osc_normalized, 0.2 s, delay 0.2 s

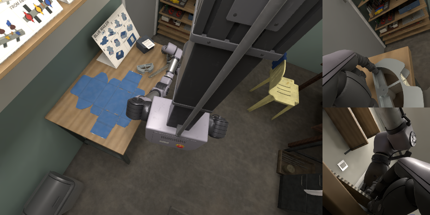R 640 88 838, 61 79 -7, -1 9 100, 0, tips 15 39 123, 21 53 125, 5 54 125, -11 54 121, -29 50 109. L 714 141 855, 1 0 -100, -95 -31 -1, 55, tips 16 -1 124, 25 -98 125, 5 -43 74, -11 -40 66, -27 -37 60. Base. Camera -300 98 1940, 43 -1 -90, 20 -97 10

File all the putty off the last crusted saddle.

[0.083, -0.056, 0.003, 0.000, 0.000, 0.000, 1.00, 0.000, 0.000, 0.000, 0.000, -0.010, -0.009, 0.000, 0.000, 0.000, 0.000, 0.008, -0.001, 0.000, 0.000, 0.000, 0.000, 0.000, 0.000, 0.000, 0.000, 0.000, -0.71, 0.000, 0.000, 0.000, 0.000, 0.000, 0.000, 0.000, 0.000, 0.000, 0.000, 0.000, 0.000, 0.000, 0.000, 0.000, 0.000, 0.000, 0.000]
